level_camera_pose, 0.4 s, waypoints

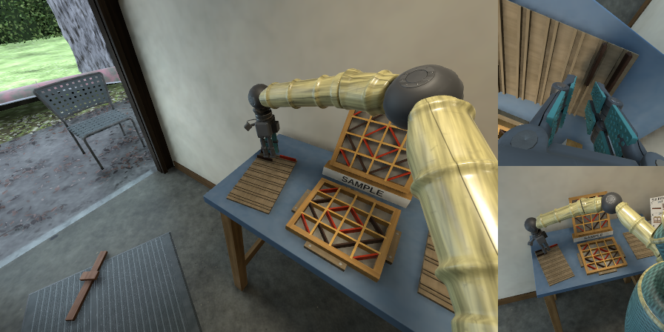R 69 536 734, 18 98 -9, 40 1 92, 26. Base. Camera 608, -3 64 77, 100 4 0
R517634434518598491540501592026 B500500500

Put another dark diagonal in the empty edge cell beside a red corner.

R512635439518598491545500589026
